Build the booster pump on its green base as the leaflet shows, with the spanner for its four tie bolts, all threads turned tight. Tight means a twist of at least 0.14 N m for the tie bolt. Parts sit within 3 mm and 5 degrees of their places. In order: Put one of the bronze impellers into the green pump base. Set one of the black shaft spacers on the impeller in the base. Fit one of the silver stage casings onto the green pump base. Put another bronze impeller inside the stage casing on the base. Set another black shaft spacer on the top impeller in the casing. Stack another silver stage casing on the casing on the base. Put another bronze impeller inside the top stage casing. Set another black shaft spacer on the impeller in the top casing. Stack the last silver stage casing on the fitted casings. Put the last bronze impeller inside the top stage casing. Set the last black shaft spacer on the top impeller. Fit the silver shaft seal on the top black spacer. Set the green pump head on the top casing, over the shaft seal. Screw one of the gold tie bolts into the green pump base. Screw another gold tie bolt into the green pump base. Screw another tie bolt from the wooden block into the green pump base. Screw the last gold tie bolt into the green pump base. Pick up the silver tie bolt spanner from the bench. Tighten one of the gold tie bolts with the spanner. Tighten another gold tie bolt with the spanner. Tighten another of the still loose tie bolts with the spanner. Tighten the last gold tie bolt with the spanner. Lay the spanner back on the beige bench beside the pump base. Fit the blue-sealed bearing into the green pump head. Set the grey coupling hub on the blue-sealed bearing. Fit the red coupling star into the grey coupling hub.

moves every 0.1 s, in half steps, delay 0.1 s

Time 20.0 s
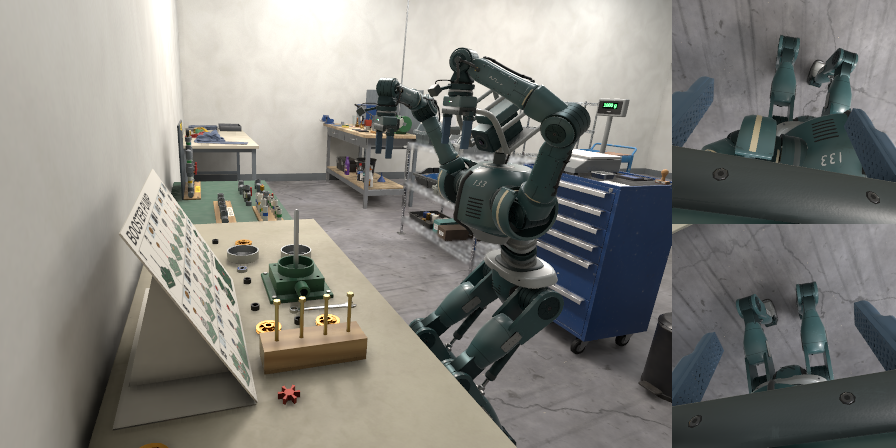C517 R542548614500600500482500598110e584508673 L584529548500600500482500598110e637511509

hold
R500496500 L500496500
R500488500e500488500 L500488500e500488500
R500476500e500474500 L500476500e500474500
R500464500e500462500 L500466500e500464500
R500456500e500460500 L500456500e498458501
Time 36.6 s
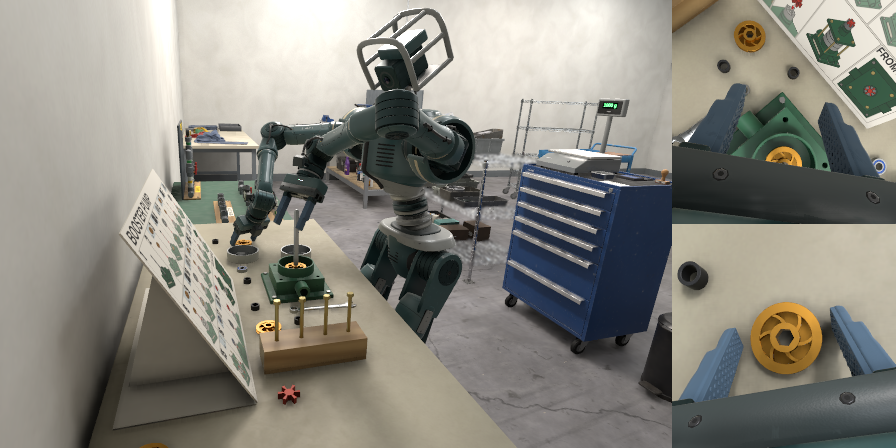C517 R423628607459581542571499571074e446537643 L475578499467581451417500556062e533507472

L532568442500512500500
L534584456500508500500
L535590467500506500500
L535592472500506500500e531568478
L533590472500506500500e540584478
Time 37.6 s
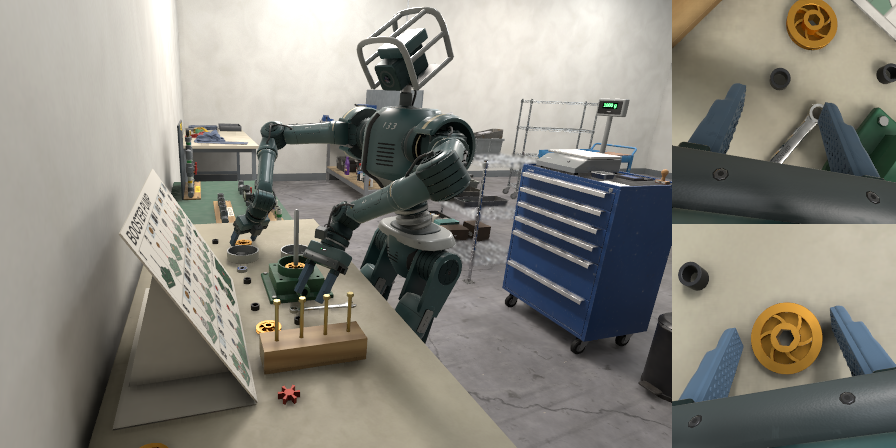C517 R423627607459581542571500571074e446537643 L490616480461580455425501567062e556534457

Le504500498
hold
hold
L491508491500500500480
L485520483
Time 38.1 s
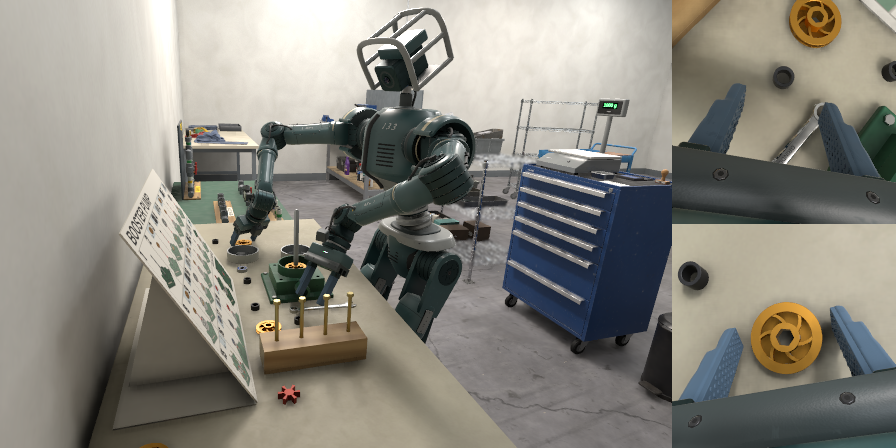C517 R423627607459581542571499571074e446537643 L491616479460580455426501567061e558536457

L480526478
L480528477
L481526480
L486524485
L490520489
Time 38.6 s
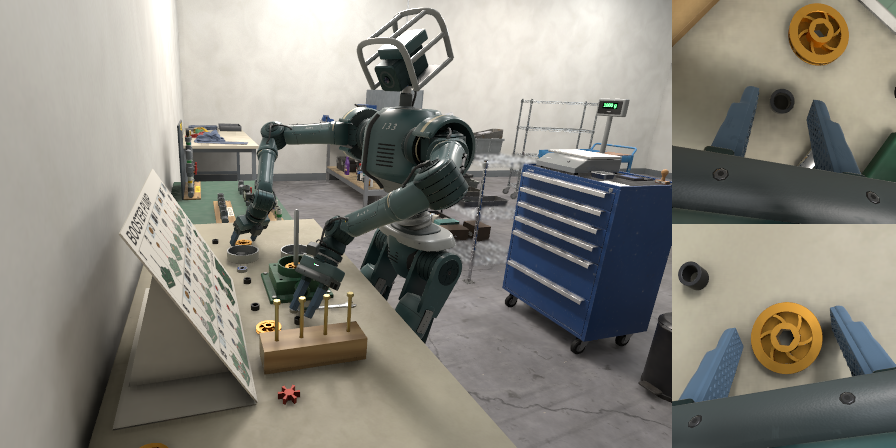C517 R423627607459581542571499571074e446537643 L486623474461580455426501567042e556539457

L491516491
hold
L499504498
hold
hold
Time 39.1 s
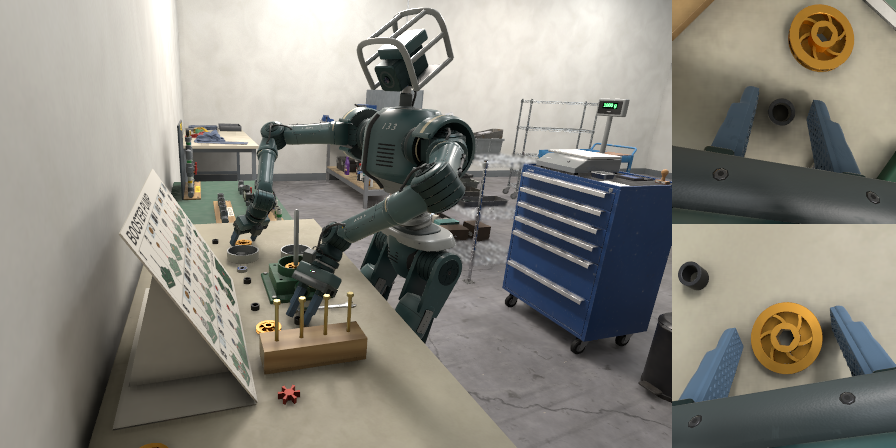C517 R423628607459581542571499571074e446537643 L484626472461580455426501567042e554540458

L500500500500500500460
L500500500500500500460
L500500500500500500460
L500500500500500500467
hold
hold
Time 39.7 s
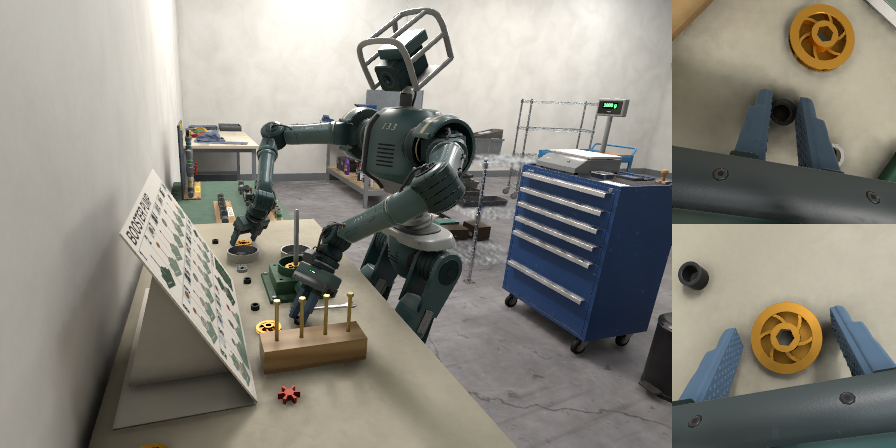C517 R423628607459581542571499571074e446537643 L484626472460580455426501567021e554541458

L500496500
L500482500e502488499
L499464503e504474496
L498442510
L498422519
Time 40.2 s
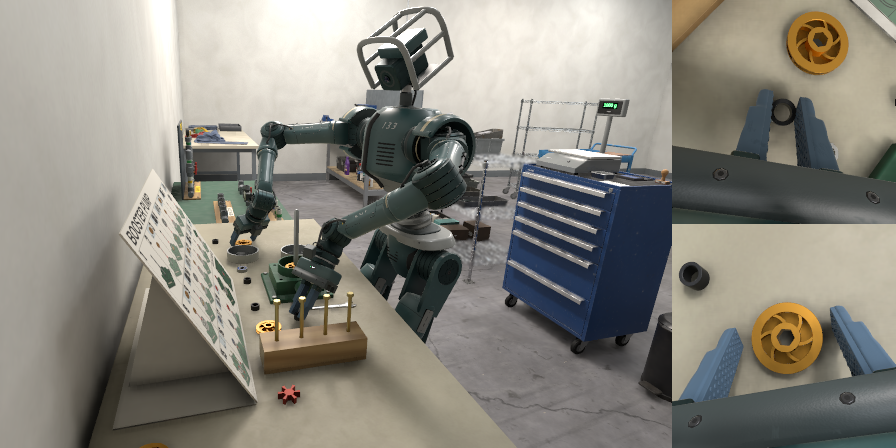C517 R423627607459581542571500571074e446537642 L484622472460580455426501567020e555538458

L495410531500502500500
L494408541500504500500e495456503
L492406546500504500500e487450504
L493408548
L494408547499504498500
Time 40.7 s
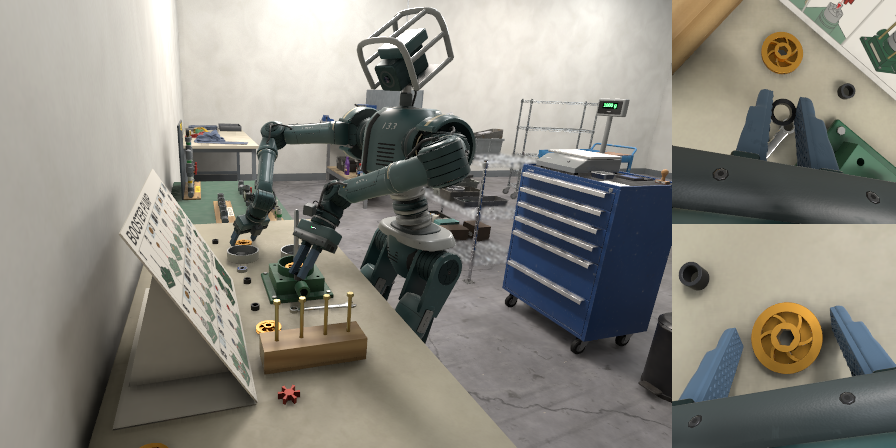C517 R423627607459581542571500571074e446537643 L483599481459580456428500569020e555527457

L494410550
L492416560500504500500e465454520
L490422570500506500500e455452527
L488436580500506500500e443454535
L487448587500506500500
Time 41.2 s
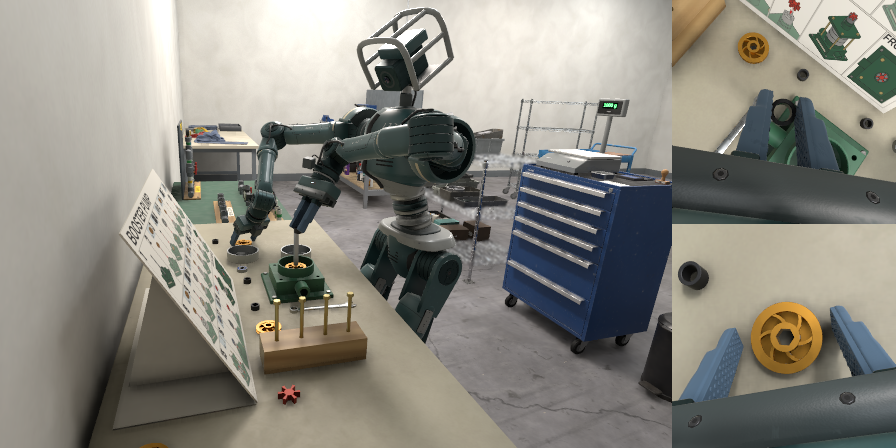C517 R423628607459581542571499571074e446537643 L481575497458580458430501572020e547515461

L485462588500506500500
L487476582500506500500
L491488563
L494494541503504501500
L496498520
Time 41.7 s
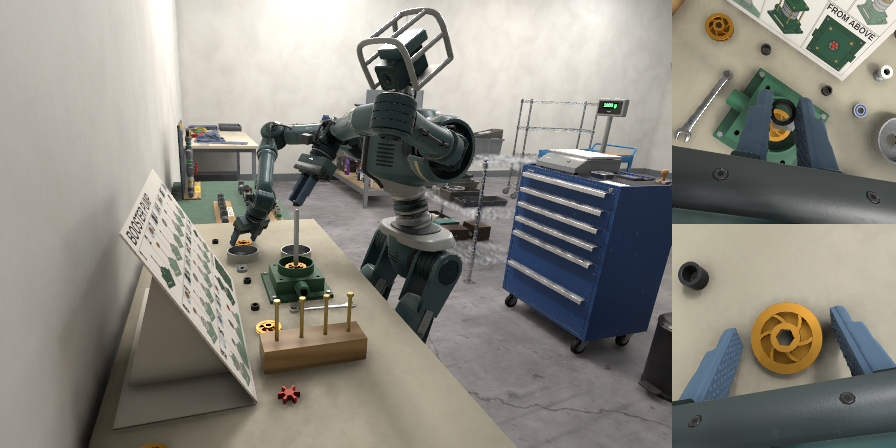C517 R423628607459581542571499571074e446537643 L477566518456580460434501575020e531508473

hold
hold
hold
L502512499498500501500
L502522499
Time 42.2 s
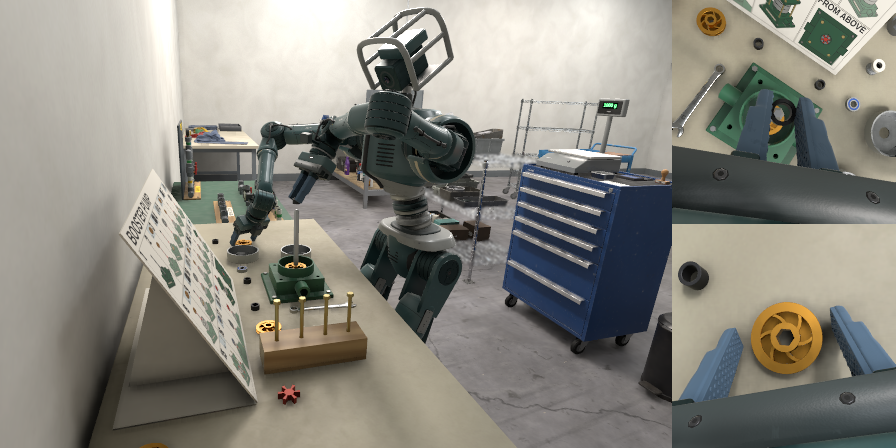C517 R423627607459581542571499571074e446537643 L477566521455580461435500576020e529508474

L500524500
L500522500e494504505
L500520500
L500522500
L501534502
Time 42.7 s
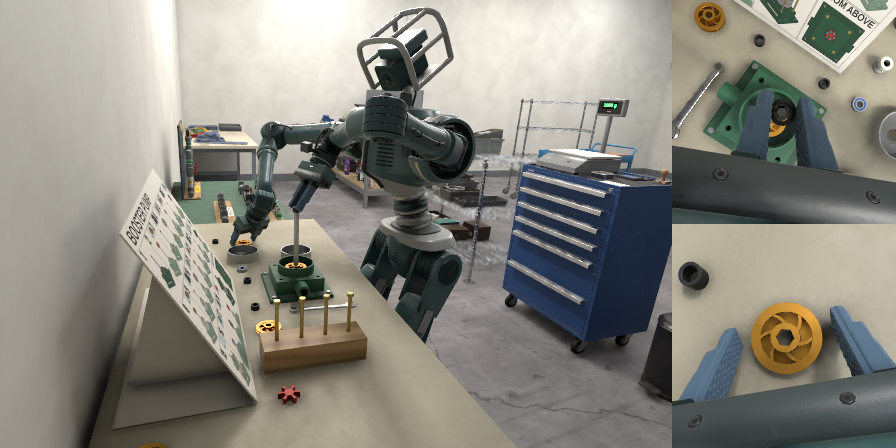C517 R423627607459581542571500571074e446537643 L477572521455580460435501576020e527510475

L500550500
L500566500
L500576500
L500580500e483544506
L501582502500500500500e482542509
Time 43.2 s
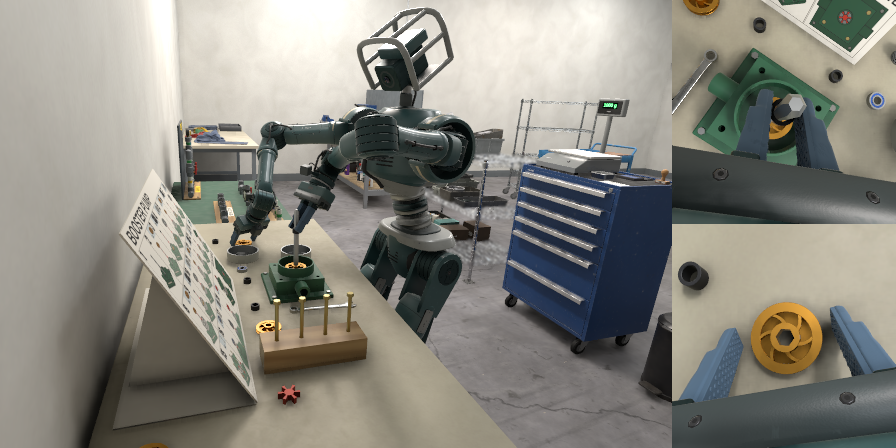C517 R423628607459581542571499571074e446537643 L477588521455580460435501576020e524519475

L501576502e483542511
L500568500
L502552499
L502536499
L501524502
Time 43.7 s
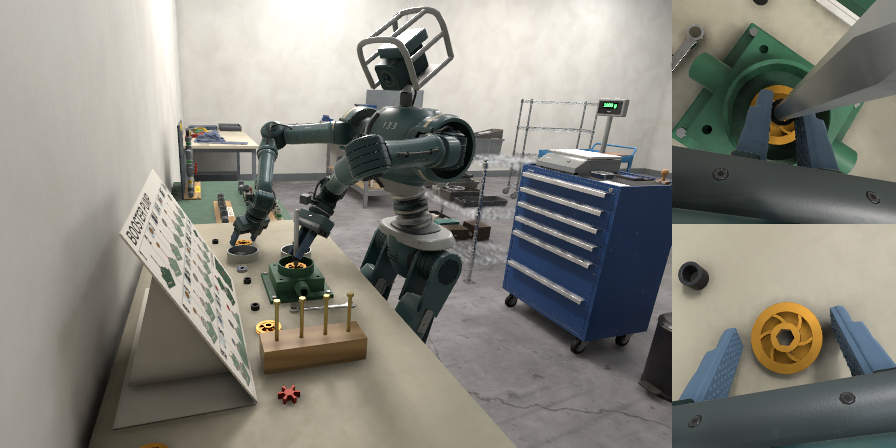C517 R423628607459581542571499571074e446537642 L477606520455580460435501576020e520530477

L500518500
L500510500
L500504500
hold
hold
L500500500500500500538
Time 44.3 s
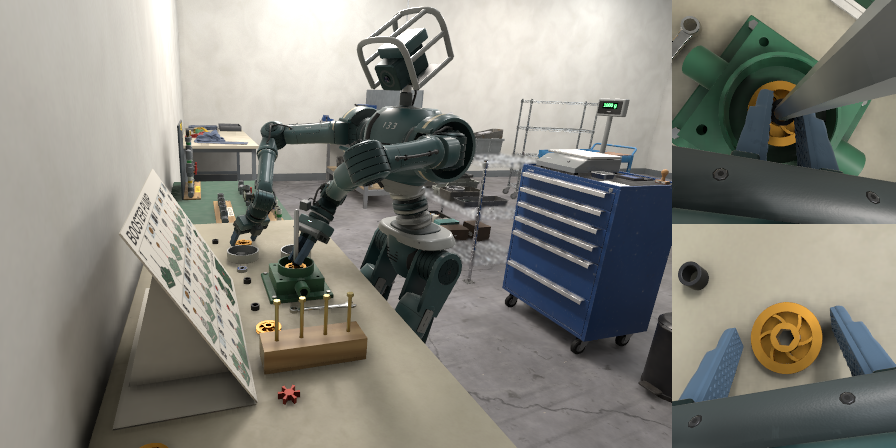C517 R423627607459581542571499571074e446537642 L477609520455580460435501576020e520533478

hold
hold
hold
hold
hold
